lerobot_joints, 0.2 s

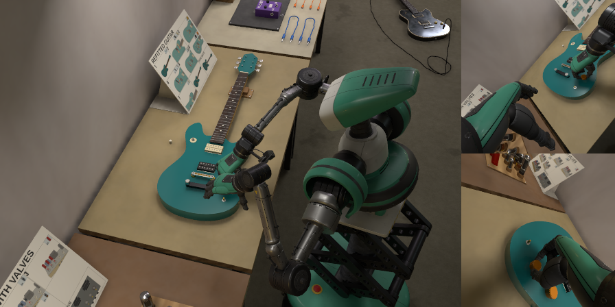R joints 111 -1 -95 86 78 -53 31, 456 239 62, 1 -1 -100, 45 89 0, 7, tips 14 32 124, 16 62 125, 6 45 63, -10 43 56, -22 42 51. L joints 0 70 73 128 92 -112 20, 336 415 259, 0 0 -100, -100 0 0, 96, tips 15 12 123, 21 -106 124, 4 -106 125, -13 -107 122, -28 -104 102. Torso joints 145. Base. Camera -169 1114 1400, 39 -55 -74, -83 -55 -3
{"right_j1.pos": 111.1, "right_j2.pos": -1.4, "right_j3.pos": -94.8, "right_j4.pos": 86.0, "right_j5.pos": 77.8, "right_j6.pos": -52.7, "right_j7.pos": 30.6, "right_grip.pos": 7, "right_thumb_x.pos": 14.1, "right_thumb_y.pos": 31.6, "right_thumb_z.pos": 123.7, "right_index_x.pos": 15.8, "right_index_y.pos": 61.8, "right_index_z.pos": 124.7, "right_middle_x.pos": 6.3, "right_middle_y.pos": 45.3, "right_middle_z.pos": 63.0, "right_ring_x.pos": -9.8, "right_ring_y.pos": 42.8, "right_ring_z.pos": 56.0, "right_little_x.pos": -21.5, "right_little_y.pos": 42.1, "right_little_z.pos": 50.8, "left_j1.pos": 0.0, "left_j2.pos": 69.6, "left_j3.pos": 72.7, "left_j4.pos": 127.8, "left_j5.pos": 91.5, "left_j6.pos": -112.5, "left_j7.pos": 19.7, "left_grip.pos": 100, "left_thumb_x.pos": 15.0, "left_thumb_y.pos": 12.0, "left_thumb_z.pos": 123.1, "left_index_x.pos": 21.1, "left_index_y.pos": -105.7, "left_index_z.pos": 124.2, "left_middle_x.pos": 4.0, "left_middle_y.pos": -106.2, "left_middle_z.pos": 125.3, "left_ring_x.pos": -12.5, "left_ring_y.pos": -106.9, "left_ring_z.pos": 121.5, "left_little_x.pos": -28.2, "left_little_y.pos": -104.4, "left_little_z.pos": 102.2, "t1.pos": 144.9, "forward.pos": 0.0, "left.pos": 0.0, "turn_left.pos": 0.0}

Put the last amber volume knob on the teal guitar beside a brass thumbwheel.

{"right_j1.pos": 110.4, "right_j2.pos": -1.7, "right_j3.pos": -95.3, "right_j4.pos": 85.7, "right_j5.pos": 77.5, "right_j6.pos": -52.3, "right_j7.pos": 30.5, "right_grip.pos": 0, "right_thumb_x.pos": 20.1, "right_thumb_y.pos": 60.4, "right_thumb_z.pos": 111.8, "right_index_x.pos": 20.8, "right_index_y.pos": 33.8, "right_index_z.pos": 111.8, "right_middle_x.pos": 6.2, "right_middle_y.pos": 45.3, "right_middle_z.pos": 62.9, "right_ring_x.pos": -9.9, "right_ring_y.pos": 42.9, "right_ring_z.pos": 55.8, "right_little_x.pos": -21.2, "right_little_y.pos": 42.1, "right_little_z.pos": 50.7, "left_j1.pos": -0.1, "left_j2.pos": 69.6, "left_j3.pos": 72.6, "left_j4.pos": 127.6, "left_j5.pos": 91.5, "left_j6.pos": -112.4, "left_j7.pos": 19.6, "left_grip.pos": 100, "left_thumb_x.pos": 15.0, "left_thumb_y.pos": 12.0, "left_thumb_z.pos": 123.1, "left_index_x.pos": 21.1, "left_index_y.pos": -105.7, "left_index_z.pos": 124.2, "left_middle_x.pos": 4.0, "left_middle_y.pos": -106.2, "left_middle_z.pos": 125.3, "left_ring_x.pos": -12.5, "left_ring_y.pos": -106.9, "left_ring_z.pos": 121.5, "left_little_x.pos": -28.1, "left_little_y.pos": -104.4, "left_little_z.pos": 102.2, "t1.pos": 144.5, "forward.pos": 0.0, "left.pos": 0.1, "turn_left.pos": 0.0}
